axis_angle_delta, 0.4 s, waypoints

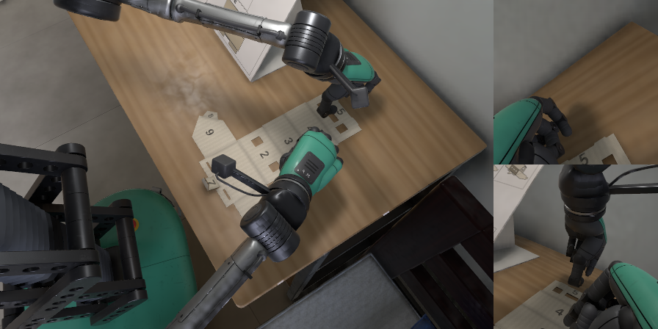R 524 -17 41, 17 56 -81, 81 39 43, 0, tips 21 44 81, 18 47 124, 6 43 74, -10 40 66, -22 39 60. L 626 37 33, -5 -8 -100, -96 -26 7, 28, tips 16 -17 107, 16 -77 108, 6 -44 74, -10 -40 66, -22 -39 60. Base. Camera 362 -306 659, 9 41 -91, 96 -28 -3

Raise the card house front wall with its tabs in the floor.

right position: -0.1 0.6 -2.6; rotation: -0.62 0.79 -0.03 0.5; thumb: 0.0 0.0 0.0; index: 0.0 0.0 0.0; middle: 0.0 0.0 0.0; ring: 0.0 -0.1 0.0; little: 0.0 0.0 0.0
left position: -0.4 -0.4 -2.6; gripper: 2.7; thumb: 0.0 0.0 0.0; index: 0.0 0.0 0.0; middle: 0.0 0.0 0.0; ring: 0.0 0.0 0.0; little: 0.0 0.0 0.0
base: 0.0 0.0 0.0
